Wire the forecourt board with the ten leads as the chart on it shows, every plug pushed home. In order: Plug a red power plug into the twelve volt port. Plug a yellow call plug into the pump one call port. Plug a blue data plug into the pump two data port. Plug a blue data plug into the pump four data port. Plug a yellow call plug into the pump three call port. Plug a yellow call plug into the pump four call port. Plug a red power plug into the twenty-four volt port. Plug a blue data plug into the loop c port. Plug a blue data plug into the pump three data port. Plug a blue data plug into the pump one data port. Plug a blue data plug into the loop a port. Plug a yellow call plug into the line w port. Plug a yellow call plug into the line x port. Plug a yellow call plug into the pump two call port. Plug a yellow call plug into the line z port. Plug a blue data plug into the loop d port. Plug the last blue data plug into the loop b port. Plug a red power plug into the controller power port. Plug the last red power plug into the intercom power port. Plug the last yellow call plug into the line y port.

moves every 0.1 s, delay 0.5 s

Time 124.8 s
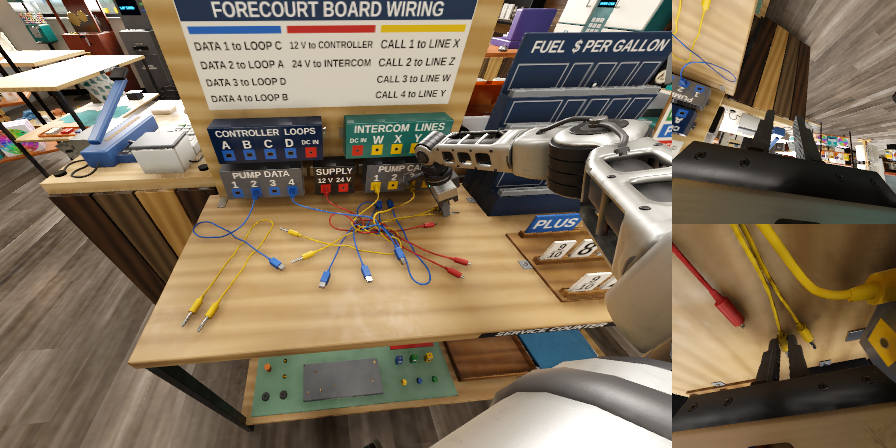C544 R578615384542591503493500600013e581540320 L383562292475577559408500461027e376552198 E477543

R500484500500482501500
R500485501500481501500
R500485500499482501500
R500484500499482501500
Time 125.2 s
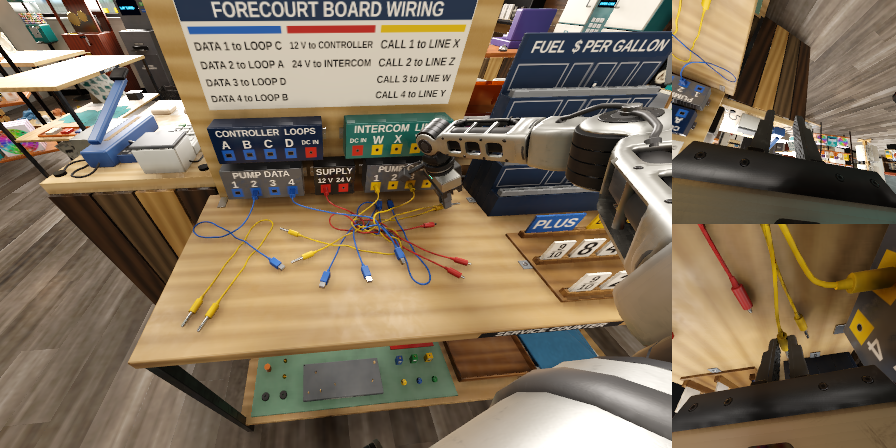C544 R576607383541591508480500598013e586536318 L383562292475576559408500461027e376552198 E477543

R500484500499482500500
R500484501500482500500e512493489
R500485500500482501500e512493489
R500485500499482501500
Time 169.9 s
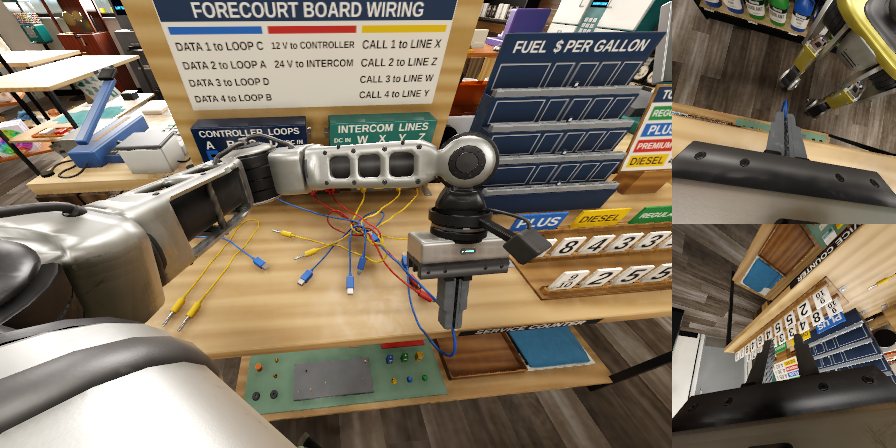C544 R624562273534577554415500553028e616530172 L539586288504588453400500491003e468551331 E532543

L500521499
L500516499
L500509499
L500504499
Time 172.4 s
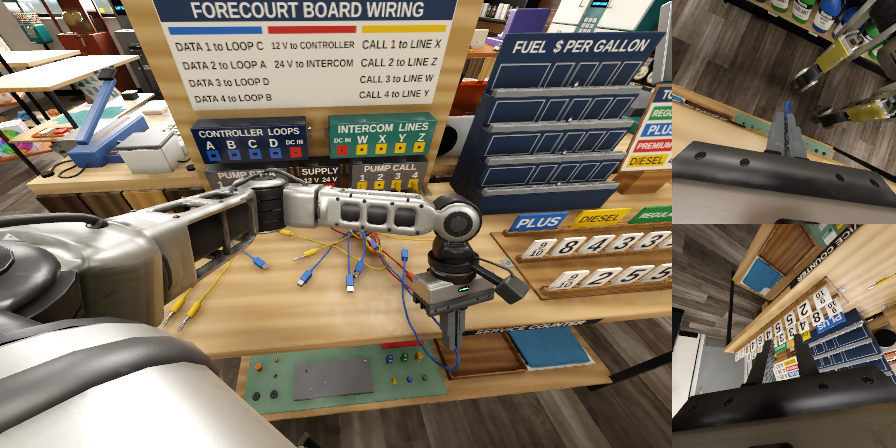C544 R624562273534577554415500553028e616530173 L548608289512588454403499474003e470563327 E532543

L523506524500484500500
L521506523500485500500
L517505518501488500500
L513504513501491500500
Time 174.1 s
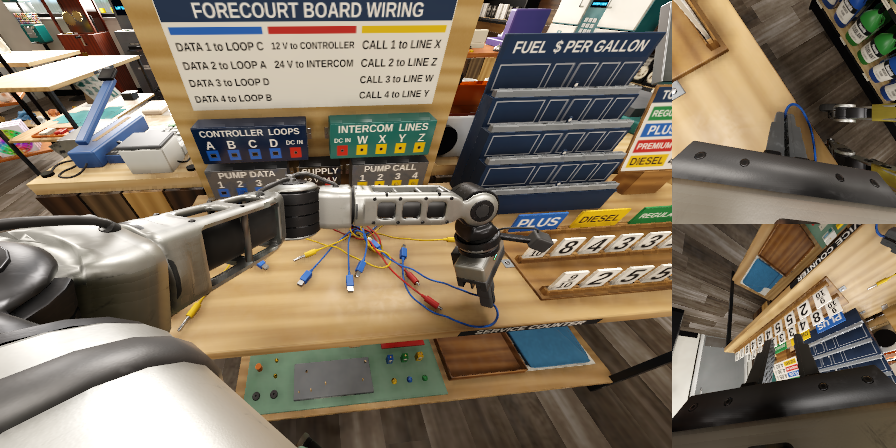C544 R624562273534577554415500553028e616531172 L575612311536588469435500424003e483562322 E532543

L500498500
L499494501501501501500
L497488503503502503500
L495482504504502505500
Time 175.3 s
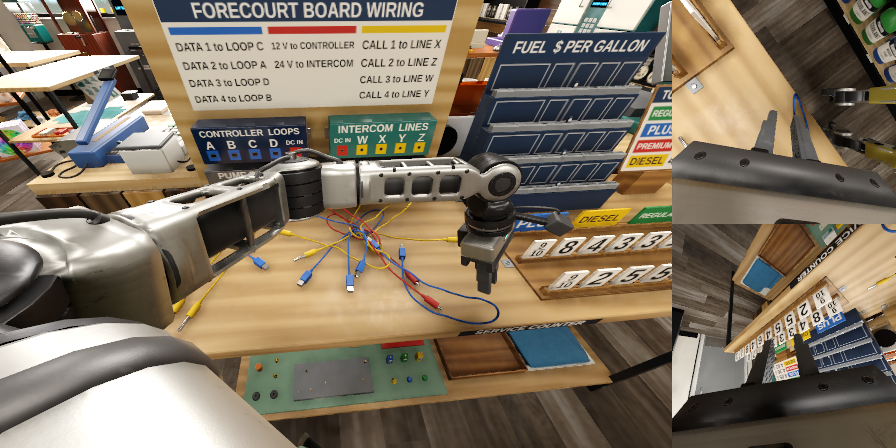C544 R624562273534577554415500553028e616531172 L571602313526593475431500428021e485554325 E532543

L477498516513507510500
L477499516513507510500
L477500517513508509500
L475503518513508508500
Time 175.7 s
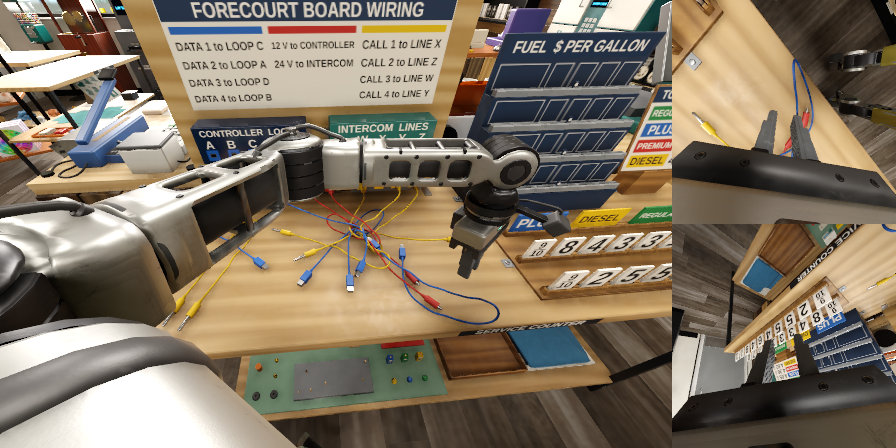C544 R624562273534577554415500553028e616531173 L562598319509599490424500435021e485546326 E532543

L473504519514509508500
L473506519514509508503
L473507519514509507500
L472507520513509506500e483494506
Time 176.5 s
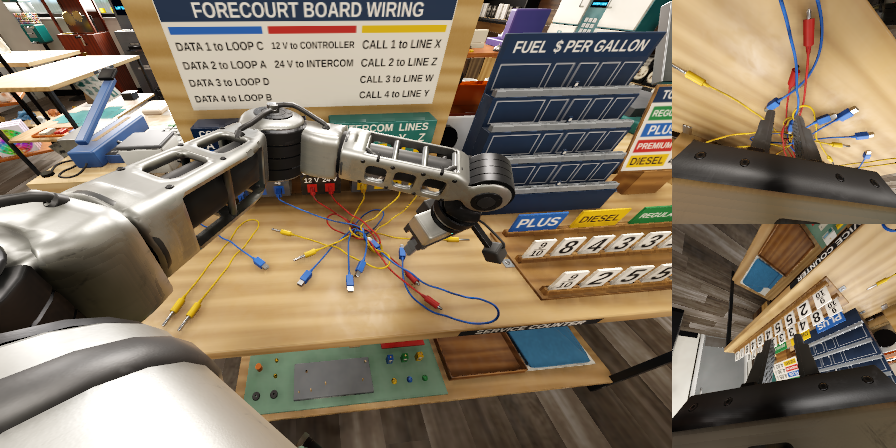C544 R624562273534577554415500553028e617530173 L541599335485594530410500456026e479539330 E532543

L493502504504502501500
L497501502
hold
hold
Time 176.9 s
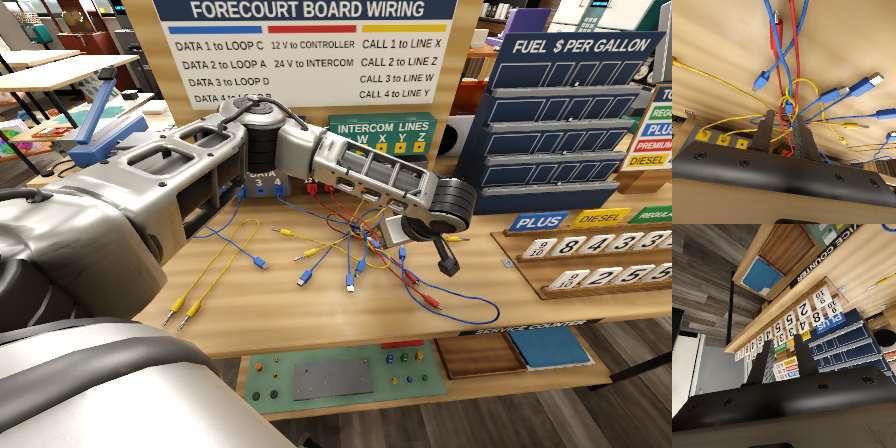C544 R624561273534577554415500553028e616530173 L529602344484584552405501469027e471538332 E532543

hold
hold
hold
L500500500500499500500
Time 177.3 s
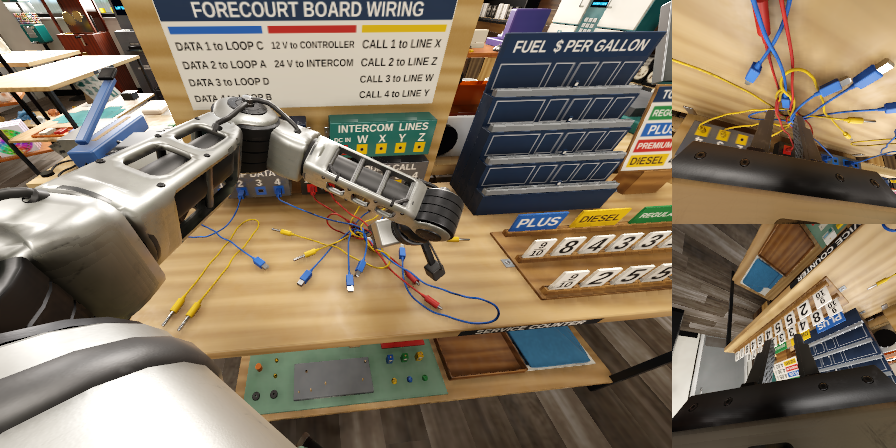C544 R624561273534577554415500553028e616530173 L526603346484581556404500472027e468538333 E532543

L500501501501498501500
L499503503503497501500
L498504505506494502495
L497506507509491503500
L497508508510489504492
L497510509510489505500
L497511508509490505500
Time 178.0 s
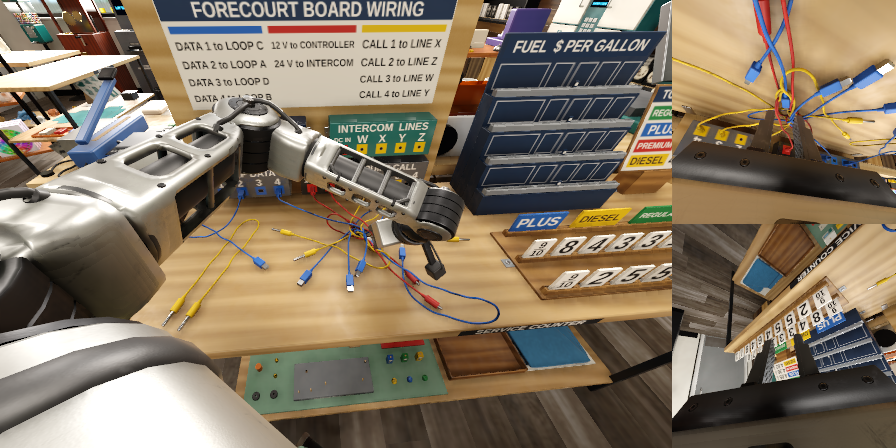C544 R624561273534577554415500553028e617530173 L526603346483581556404500470027e469538333 E532543

L498511505506493503500e514506494
L499511503503496502500
L500510501
L500510500
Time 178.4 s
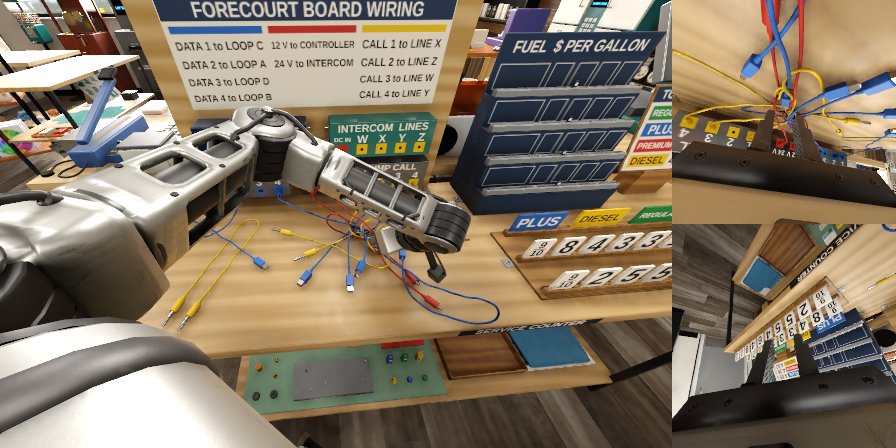C544 R624561273534577554415500553028e616530173 L525606349472573563409500459027e475541331 E532543

L500508500
L500506500
hold
hold
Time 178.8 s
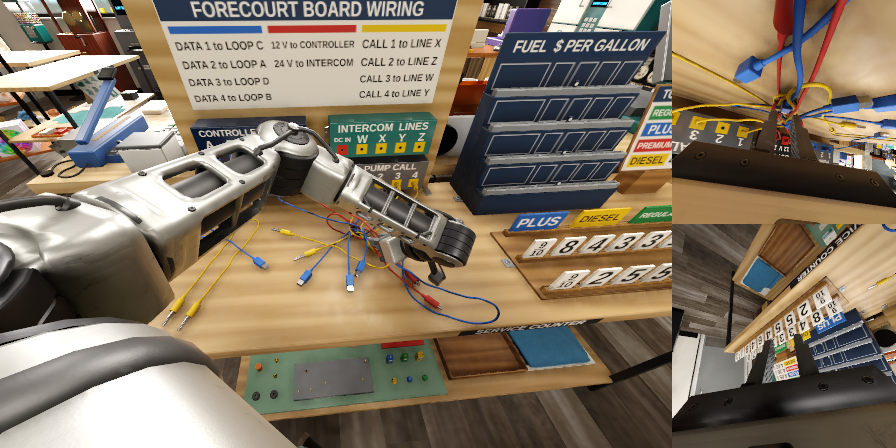C544 R624561273534577554415500553028e616530173 L524610351461565565414500449019e481545328 E532543

L500501500
hold
hold
hold
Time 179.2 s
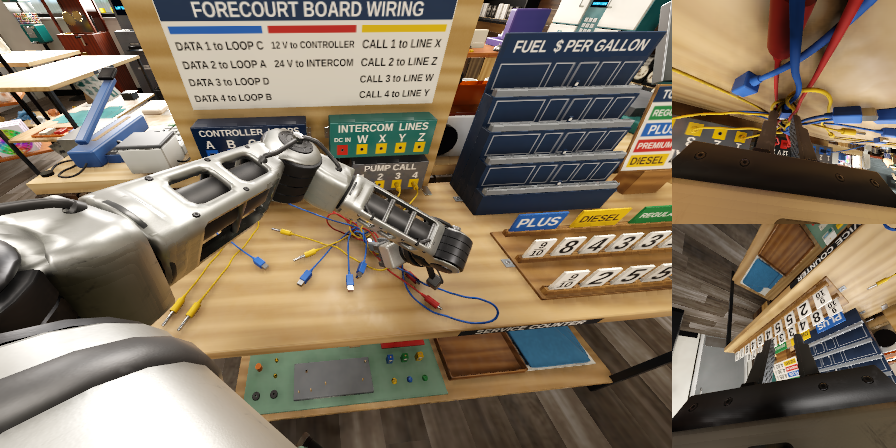C544 R624561273534577554415500553028e616530173 L524614351460564565414500449019e482547328 E532543

L500502500
L501503500
L501504500
L501504500
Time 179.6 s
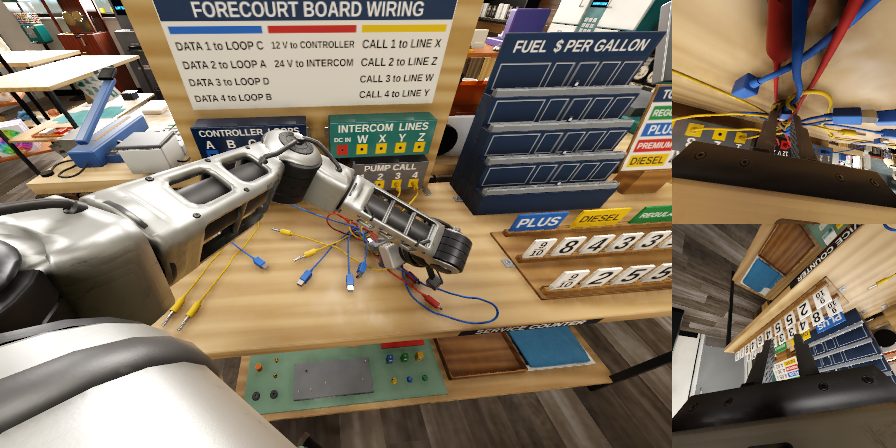C544 R624561273534577554415500553028e616530173 L524614351461564566414500449019e482547328 E532543

hold
L500503499
L500503499500500499481
hold
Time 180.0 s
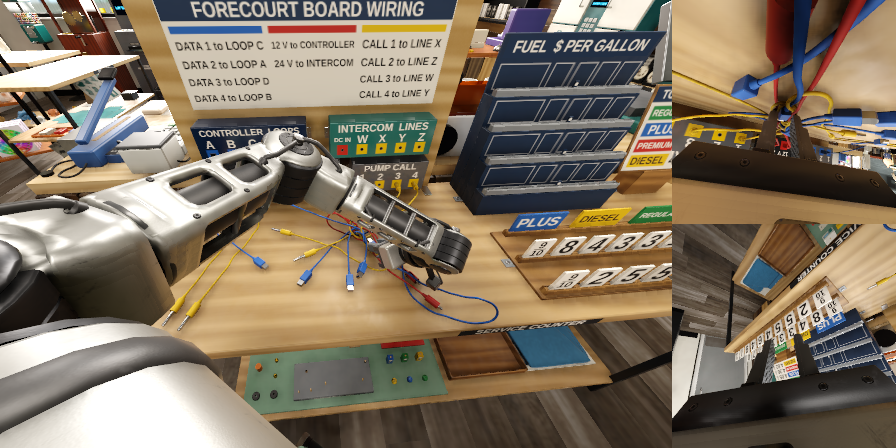C544 R624561273534577554415500553028e617530173 L524615351460564566414500449019e482547328 E532543

hold
hold
hold
hold
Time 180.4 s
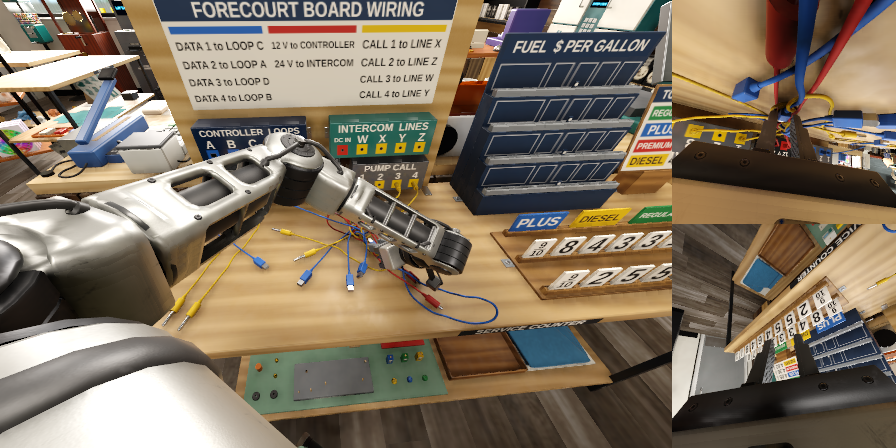C544 R624561273534577554415500553028e617530173 L524615352460564566414500449019e482548327 E532543

L500501500
L500499500
L500493501
L499486502
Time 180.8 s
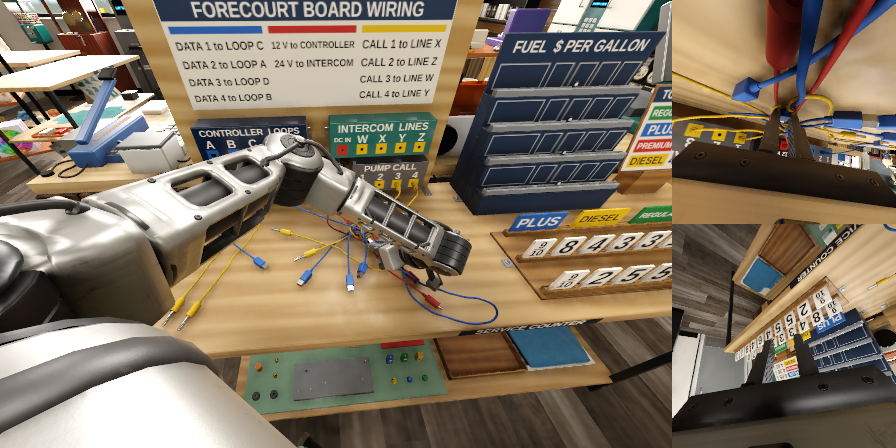C544 R624561273534577554415500553028e617530173 L524615351461564566414501448013e482548327 E532543

L497480505
L496477507
L495476509500500501500
L495478509e493485504
L496485507e494488503
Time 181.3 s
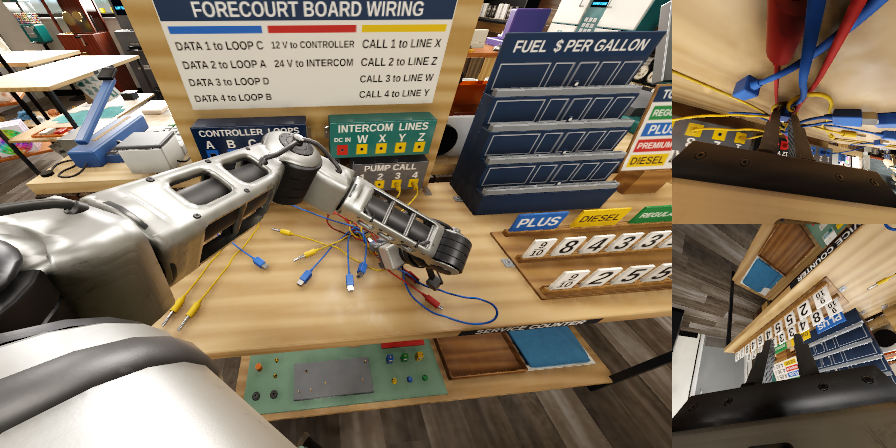C544 R624561273534577554415500553028e616530173 L524614351461564566414500449013e482547328 E532543

L498493503e498494501
L499498501
hold
hold
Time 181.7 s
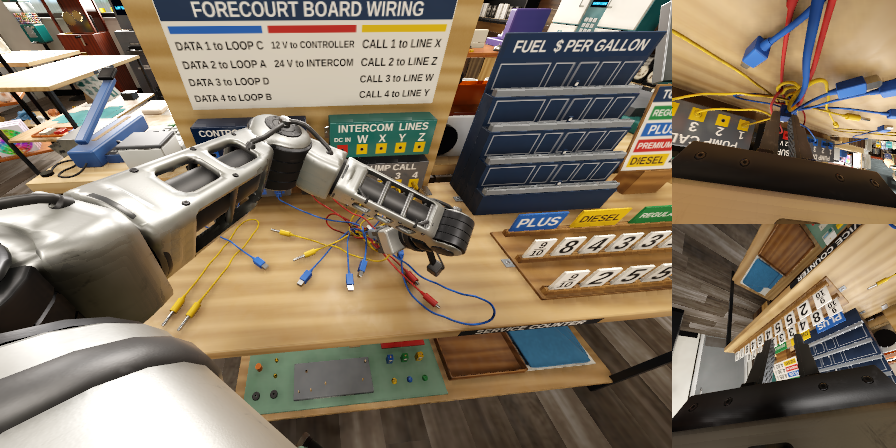C544 R624561273534577554415500553028e616530173 L522605354461565566414500449013e478542330 E532543

hold
hold
hold
hold
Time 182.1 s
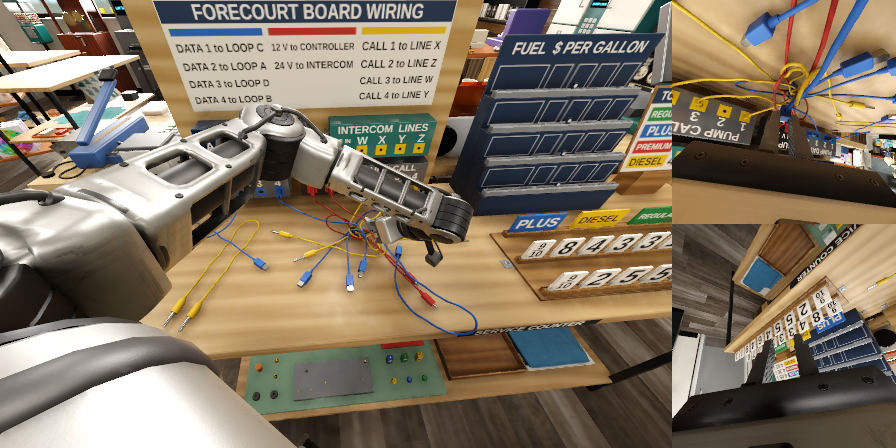C544 R624562273534577554415500553028e616531172 L521601356461564566414500449013e477539331 E532543

hold
hold
hold
hold
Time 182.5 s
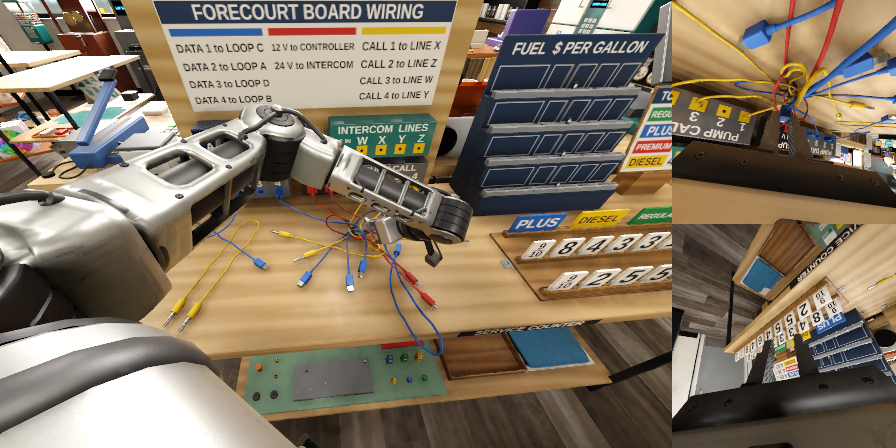C544 R624562273534577554415500553028e616531172 L521601356461564566414500449013e477539331 E532543

hold
hold
L500498500500500499500
L500495500501500498500
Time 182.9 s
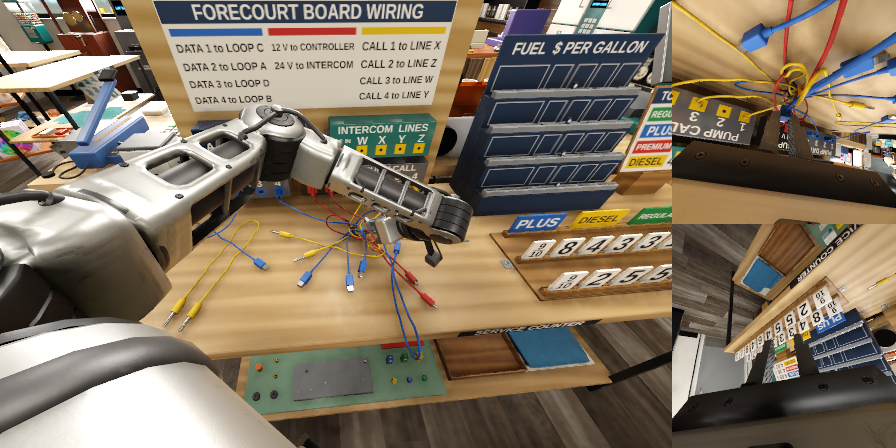C544 R624562273534577554415500553028e616531172 L521601356461564566414500449013e477539331 E532543

L500487500502501496500
L500479500504503493500
L500467500506504489500
L501458501507504486500e477477505
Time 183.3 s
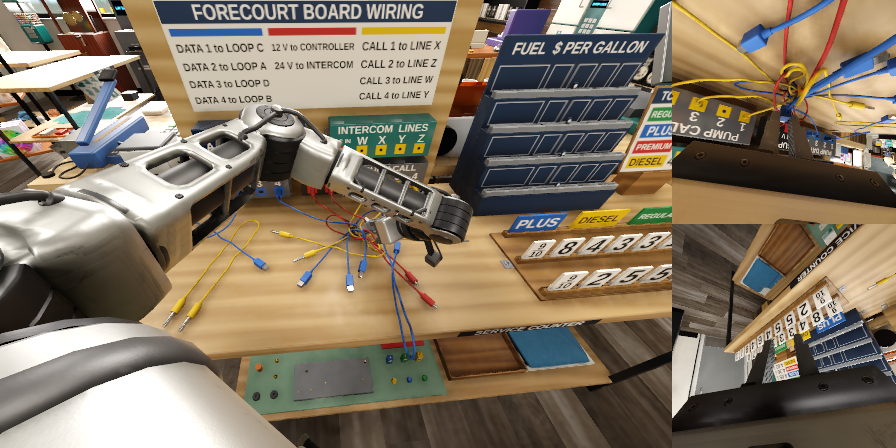C544 R624562273534577554415500553028e616531172 L521601356461564566414500449013e477539331 E532543

L500454501507505484500e473475504
L499454501507505484500e469478503
L493459502507505483500e463484502
L486468504507505483500e457489500
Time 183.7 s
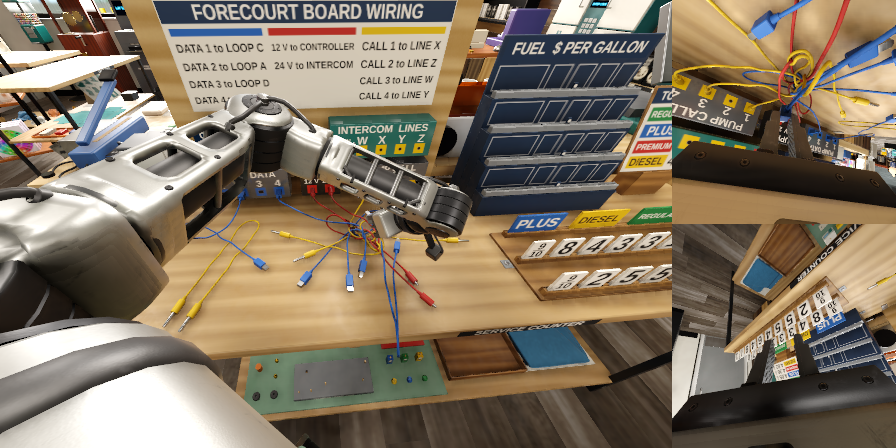C544 R624562273534577554415500553028e616531172 L521594356468564570413510451013e473537332 E532543

L475479509507506483500e444497497
L466489512507506483500e434505491
L458495513506505483500e426512483
L455498514505505483500e422515472
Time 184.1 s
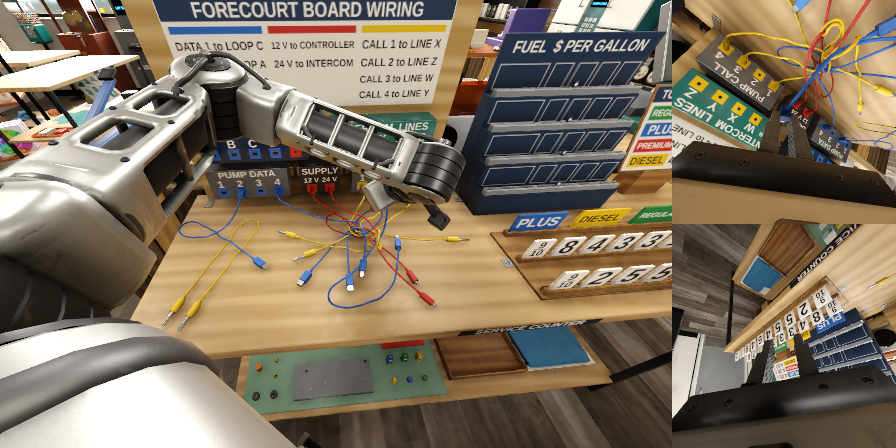C544 R624561273534577554415500553028e616530173 L521574356489562578415535460013e461526334 E532543

L454500515505506482500e423517460
L454500514505506482500
L453499514505506482500
L454500514505505482500e446513437
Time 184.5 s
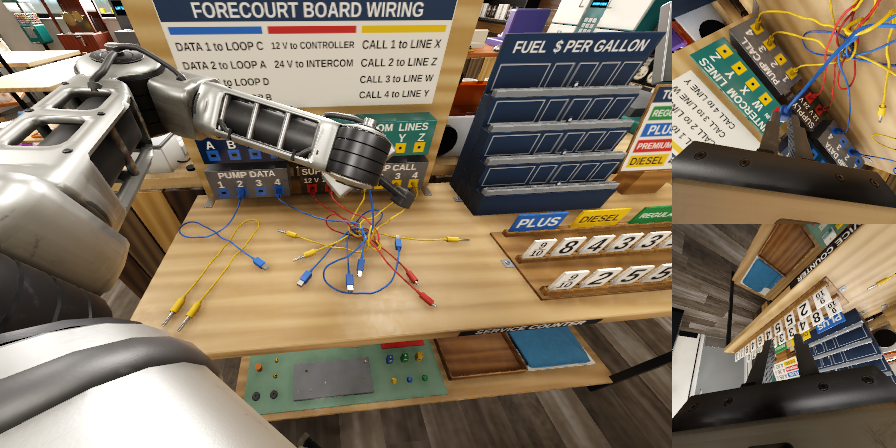C544 R624561273534577554415500553028e616530172 L509565360512553584425560472013e437524332 E532543

L454499514505505482500e460511438
L454499515504506482500e470512442
L453499514503507482500e479516447
L453500513503507482500e487530452
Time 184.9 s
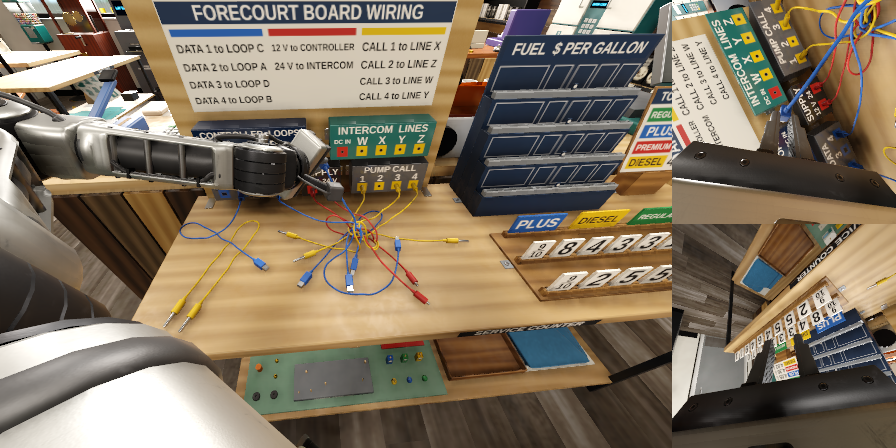C544 R624563273534577554415500553028e616531172 L489566366532541585442580483013e404532316 E532543

L455501513502506482500e496541461
L459501513502506483500e502540473
L466501513502505485500e504527487
L473502513502504488500e504514499
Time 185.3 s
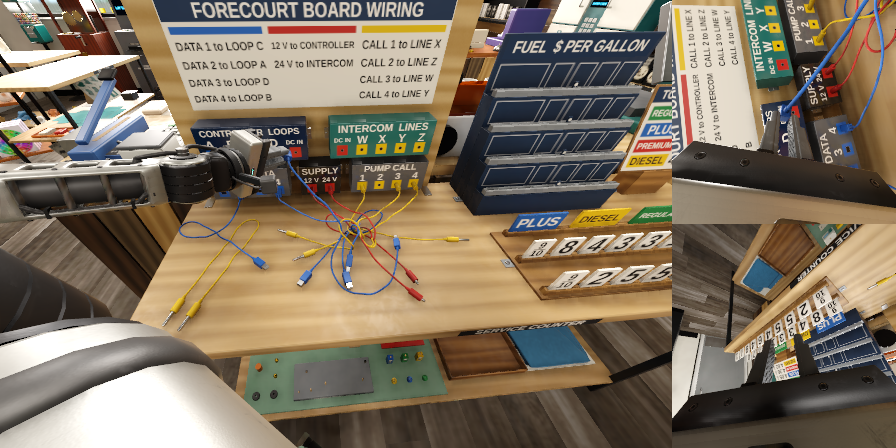C544 R624562273534577554415500553028e616530173 L469565373548525584465593493013e385536290 E532543

L482501512502503492500
L491502509
L497501506500500499500
hold
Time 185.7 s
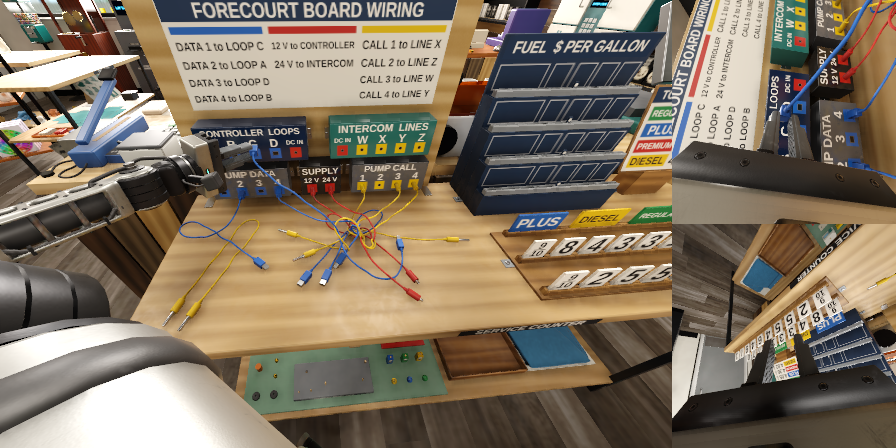C544 R624562273534577554415500553028e617530173 L450566379560508580490599498013e382551273 E532543

hold
hold
hold
hold
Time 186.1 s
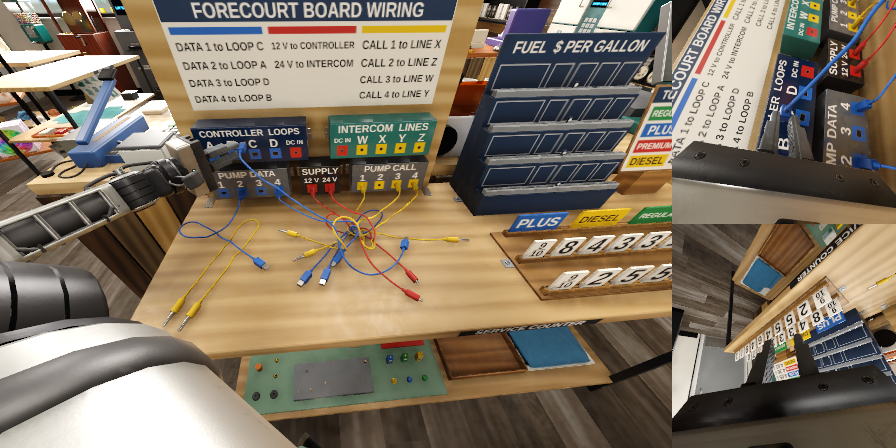C544 R624562273534577554415500553028e617531172 L443567383563500578499600500013e384556273 E532543

L500500501
hold
L500500500
hold
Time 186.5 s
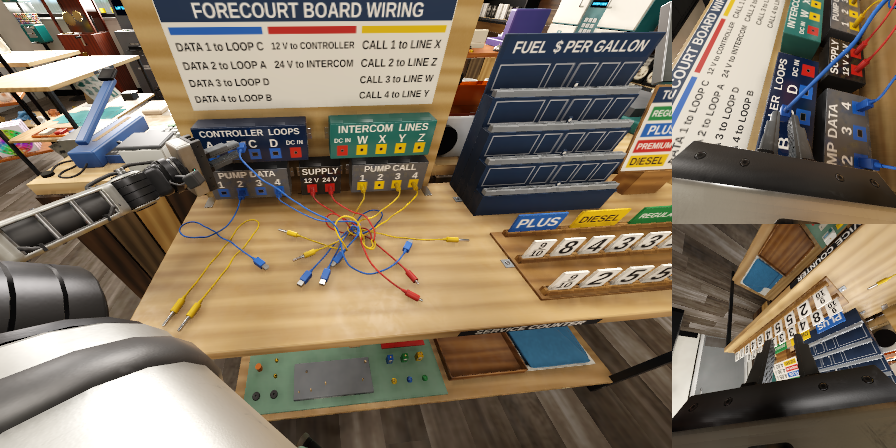C544 R624562273534577554415500553028e616531172 L443567384563500578500600500013e384556274 E532543

hold
L500501500e499495502
L501503501
L503507502500501500500
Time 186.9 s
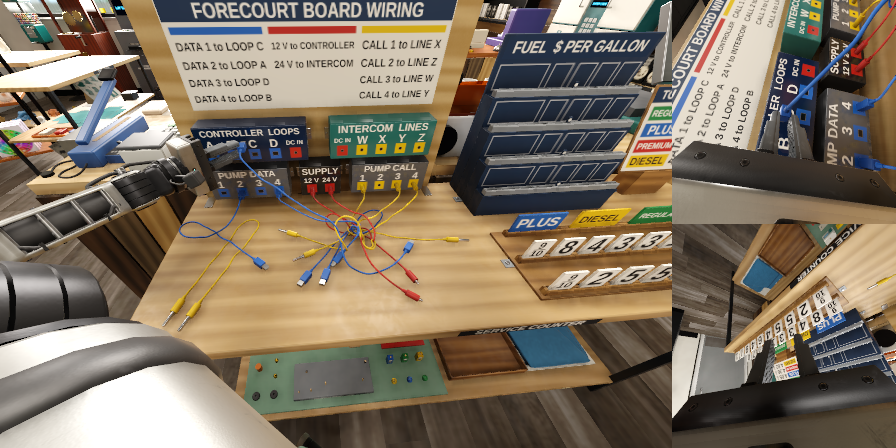C544 R624562273534577554415500553028e616531172 L443567384563500578500600500013e384556274 E532543

L505512503
L506516504
L507518505500501500500e504507509
L507514504499502500500e500488515
L504509505e497470521
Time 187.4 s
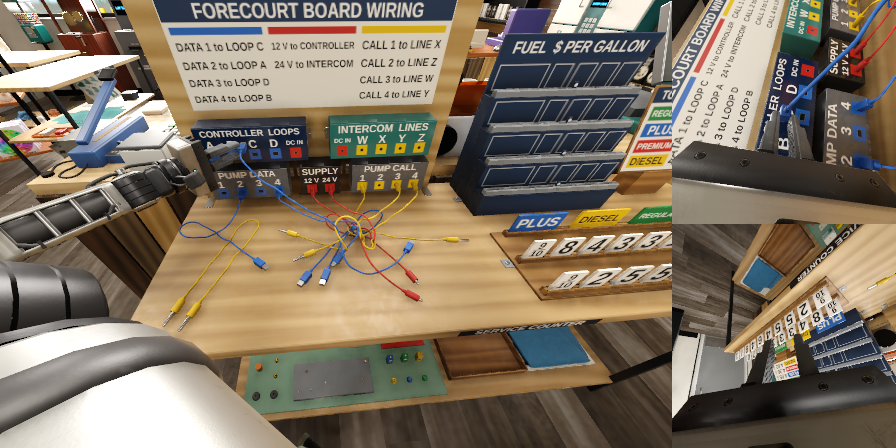C544 R624562273534577554415500553028e616531173 L443567384563500578500600500013e383555275 E532543

L501506508500499500500e499469523
L499504511e502482518
L499501511e503489514
L499499511500499500500e504489515
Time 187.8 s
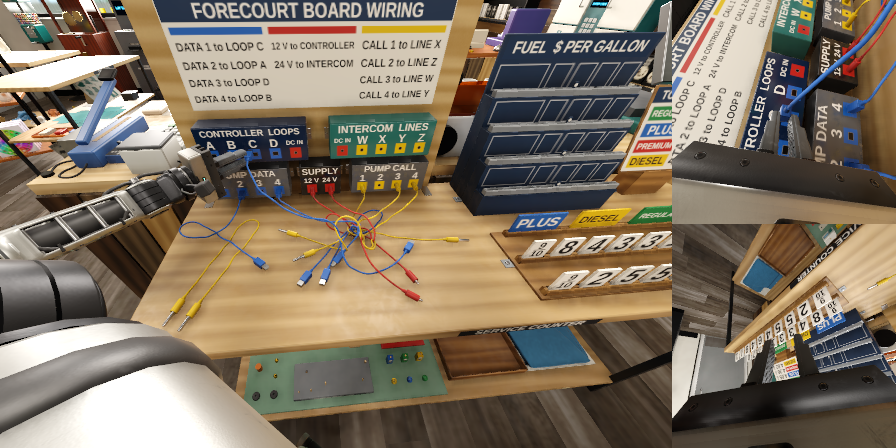C544 R624562273534577554415500553028e616531173 L446573386564500577500600500013e385558278 E532543

L499500513e504487514
L499500514500498500500e505489515
L499500516499497500500e505492513
L499500518499496500500e505492512
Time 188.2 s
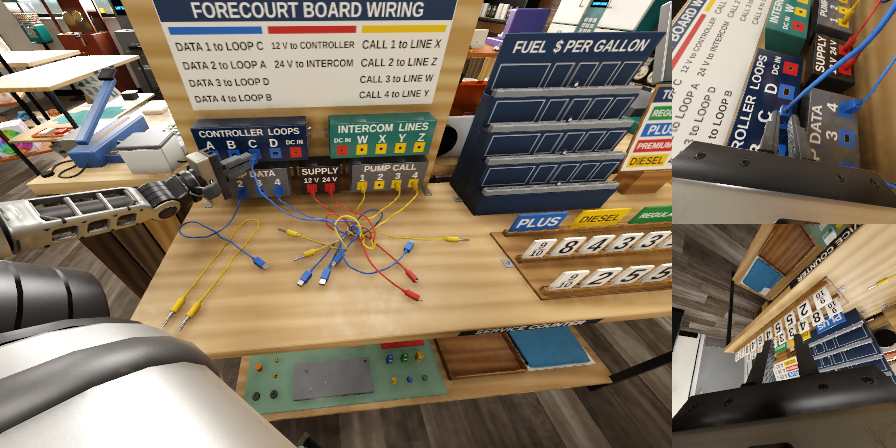C544 R624562273534577554415500553028e616530173 L447577389564500577500600500013e385547286 E532543

L499500515
hold
L499501515
hold
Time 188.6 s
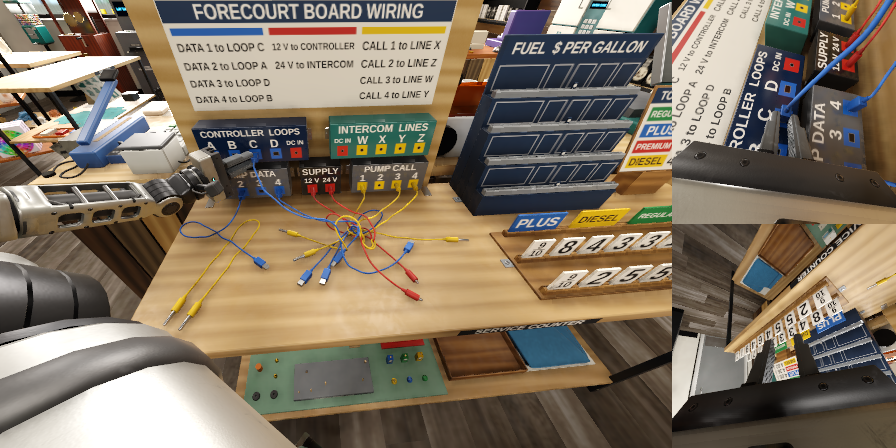C544 R624562273534577555415500553028e617531173 L447577392565500576500600500013e386542292 E532543

L500501513
L500501511499498501500
L500501508e501495504
L500501505499499501500
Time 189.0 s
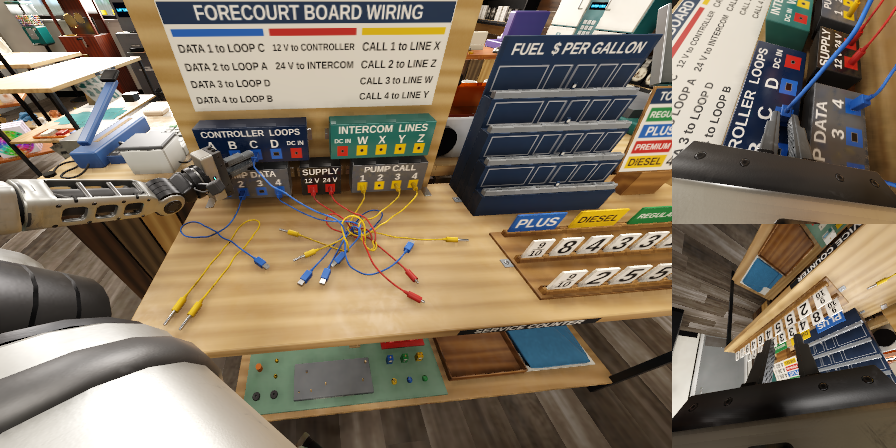C544 R624562273534577555415500553028e617531174 L447577393564500577500600500013e387541295 E532543

L501501503
hold
hold
hold
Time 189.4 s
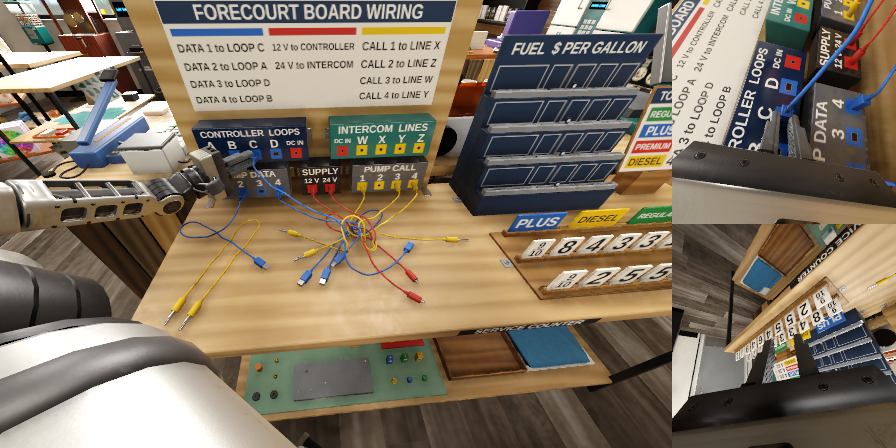C544 R624562273534577555415500553028e617531173 L446576393564500577500600500013e387541294 E532543

L500501503499499500514
hold
hold
L501499500500500500500
L500499499
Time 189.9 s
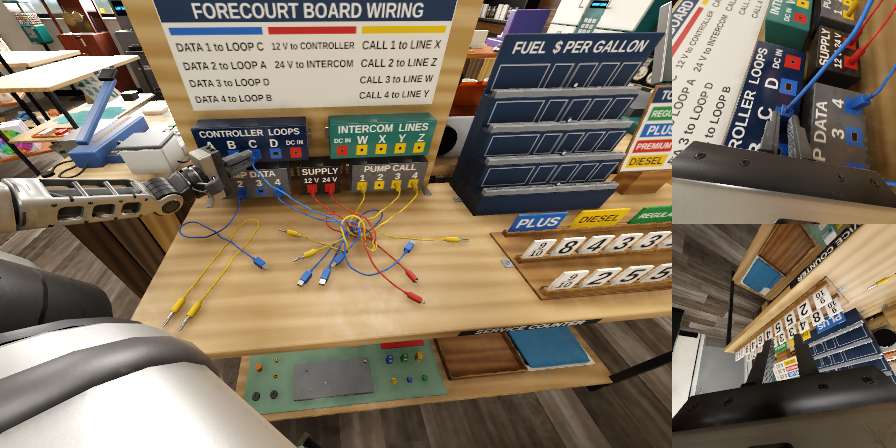C544 R624562273534577554415500553028e617531173 L446576392564500577500600500013e387540293 E532543

L499500498
L498501495e498498497
L495500488e495497490
L493499480e491498480
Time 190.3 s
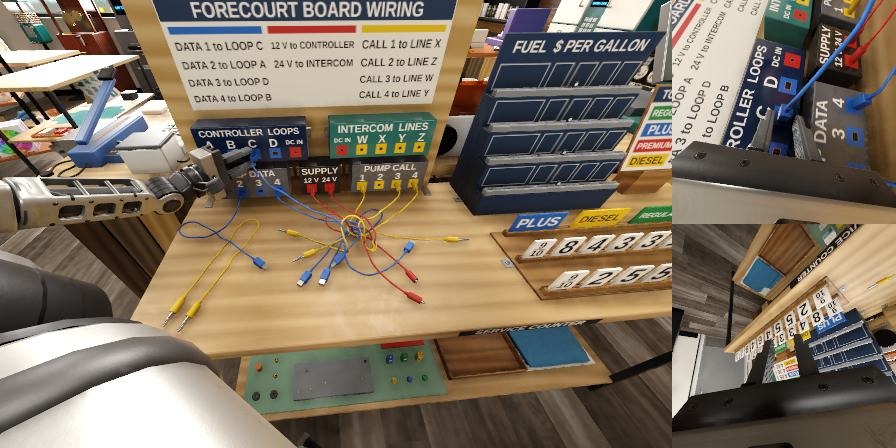C544 R624562273534577554415500553028e616530172 L446577393563501577500600500027e387540293 E532543

L493496470e489497473
L495493462500500500503
L498490457
L501487454
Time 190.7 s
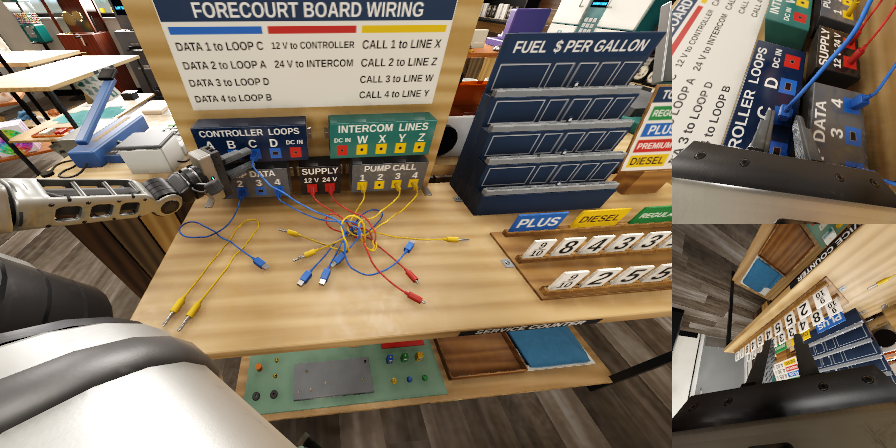C544 R624562273534577554415500553028e616530172 L446576392563500577500600500027e386540292 E532543

L504486451
L505486452500501500504
L505486455500502501500
L506488462500505502500e502480470
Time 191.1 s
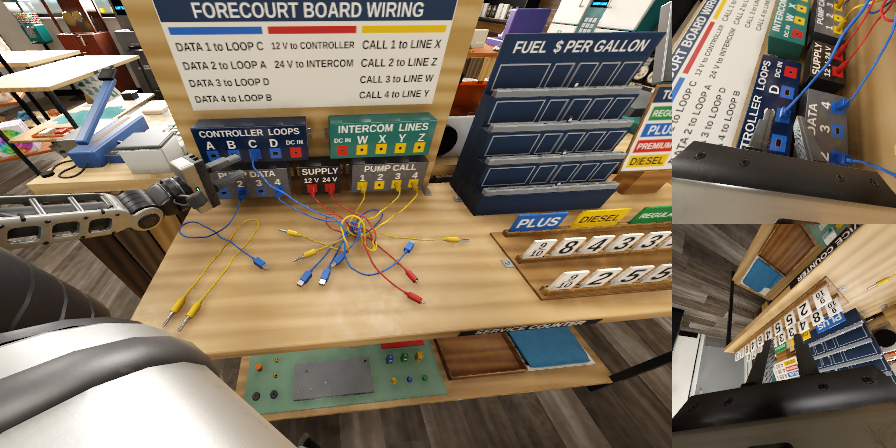C544 R624562273534577554415500553028e616530172 L443574377563501578500600499030e382538280 E532543

L508492473501509503500e501475487
L508496484501512505500
L509499493500515507500
L510500497500516508500
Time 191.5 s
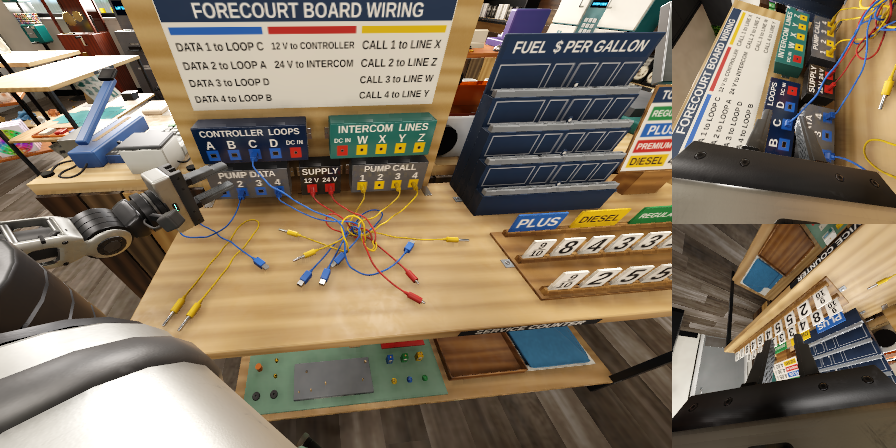C544 R624562273534577554415500553028e616531173 L444568356563501577499600499034e379536260 E532543

L510500498501517508500
L510500498502517508500
L509501499502517507500
L509500499503517507500
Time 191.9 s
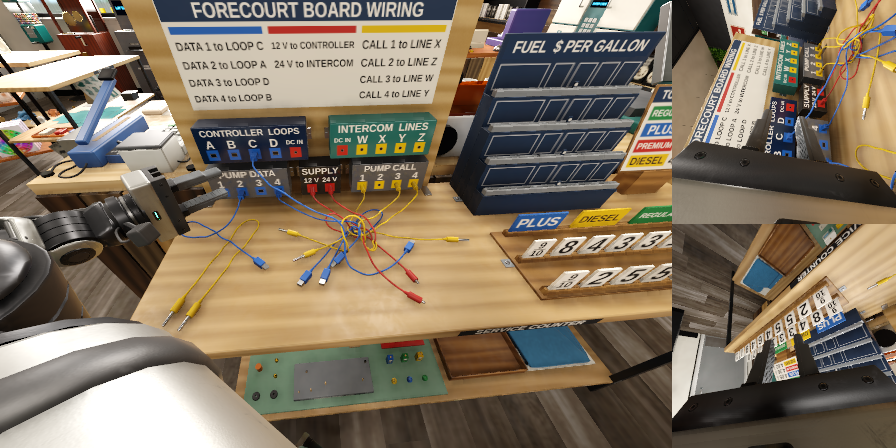C544 R624562273534577554415500553028e616530173 L448565346573505568492600501034e380525253 E532543

L509500499504517508500
L509500499504517508500
L509500499504517507500
L509500499505516506500
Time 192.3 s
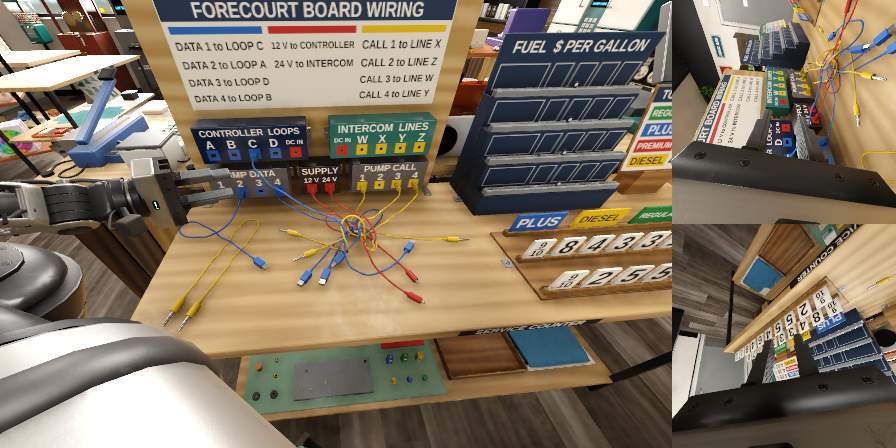C544 R624562273534577554415500553028e616530173 L451565345586513550482598505034e381515264 E532543

L509501499505516506500
L509501498506517506500e502509517
L509500498506517506500
L509499499506516505500
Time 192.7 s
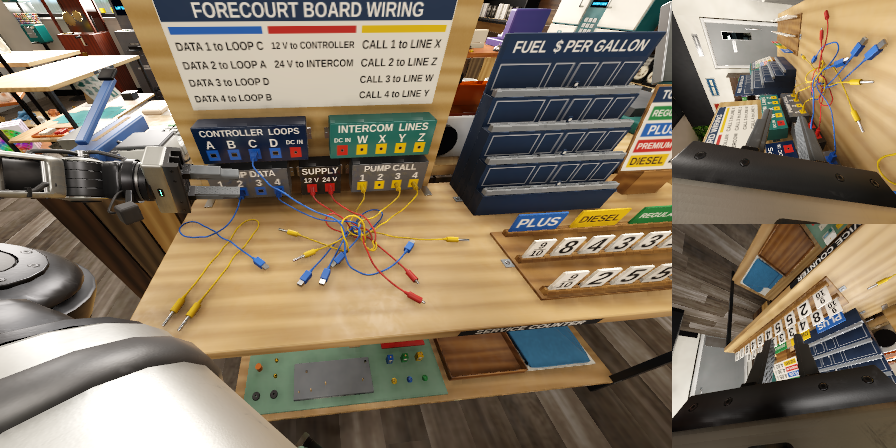C544 R624562273534577554415500553028e616530173 L456565344594523524473595517034e383512274 E532543

L509500499506516505500
L509500499507517505500
L509501499508517504500
L509500499508517503500
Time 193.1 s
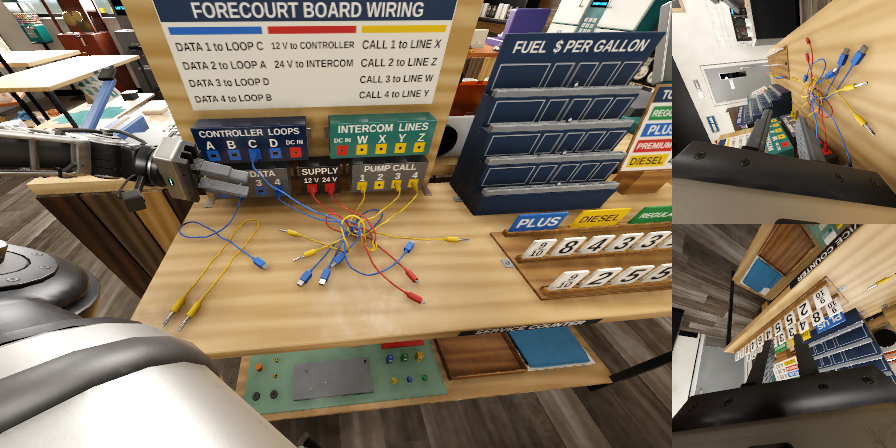C544 R624562273534577554415500553028e616530173 L459566344595530505470591530034e384515282 E532543

L509500499508517503500
L509500499508517503500
L509500498508516502500
L509500499508516502500
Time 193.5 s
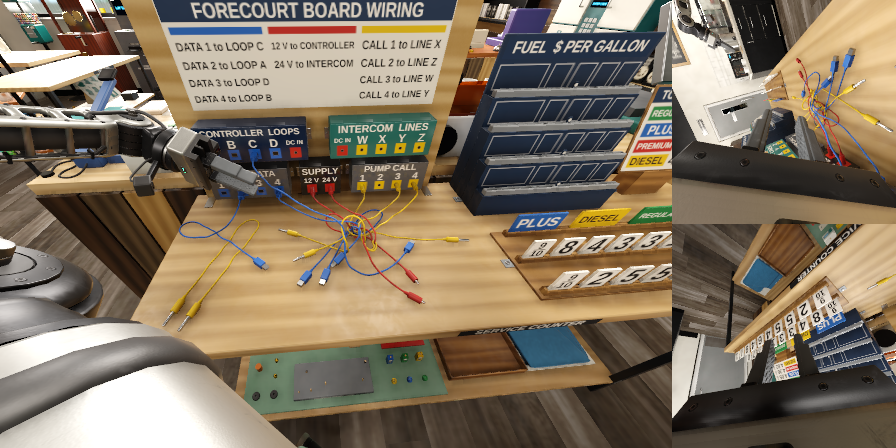C544 R624562273534577554415500553028e616530172 L464565343591538482474584548034e386520290 E532543

L509500499508517501500
L509500499508517500500
L509500499508517500500
L509500499508517500500
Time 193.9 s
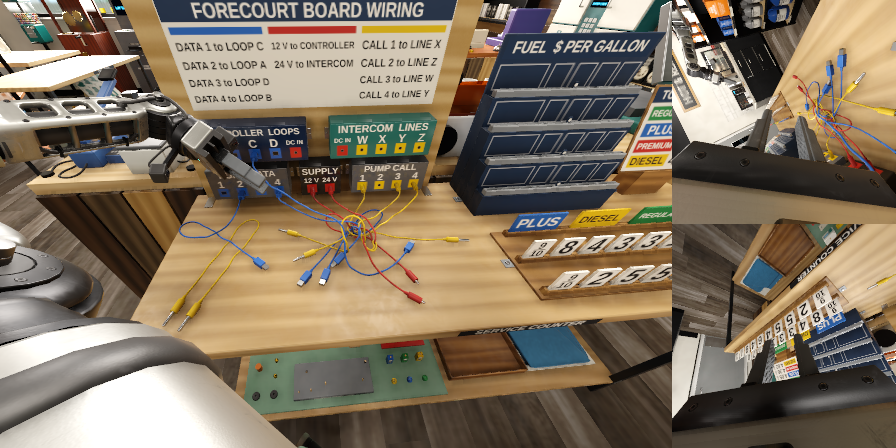C544 R624562273534577554415500553028e616531172 L468566343582545465485576563034e389527298 E532543

L509500499509517499500
L509501498508517498500
L509500499508516498500
L509500499508516497500
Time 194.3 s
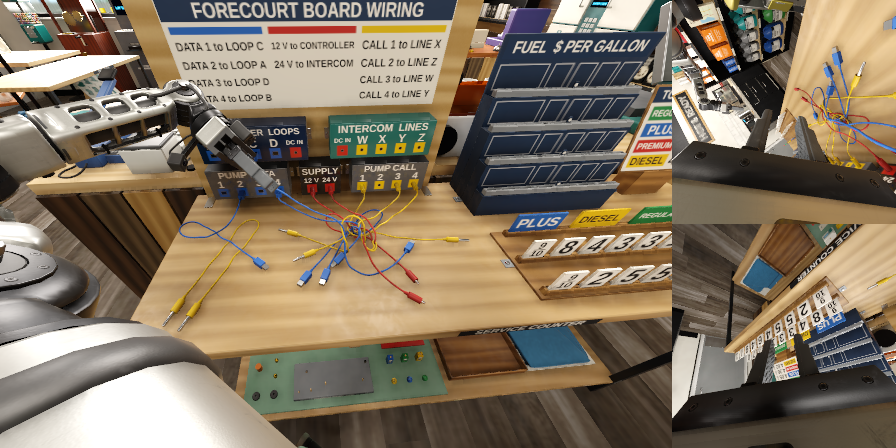C544 R624562273534577554415500553028e616531172 L471566342571551451502567574034e395536306 E532543

L508500499508517497500
L508500499508517497500
L509500499507517496500
L509501499507517495500
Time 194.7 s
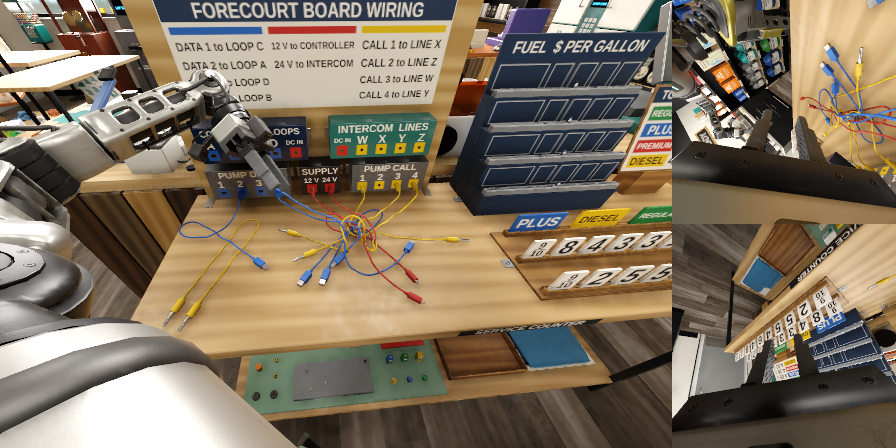C544 R624562273534577554415500553028e616530173 L475566342558557441523558578034e402543314 E532543

L509501499507516495500e515498510
L509500499506516495500e514492510
L509500499506517494500e514490510
L509500499506517494500e513488509
